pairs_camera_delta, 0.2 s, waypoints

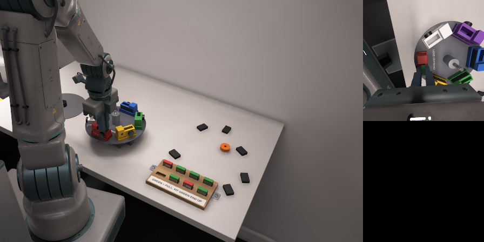R -247 16 1017, -7 77 64, 46 -54 70, 9. Camera 759, 8 -79 -61

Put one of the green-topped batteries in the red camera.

position x=+0 y=+0 z=+0 rotation rx=-0.4 ry=+0.1 rz=-0.2 grip=+12
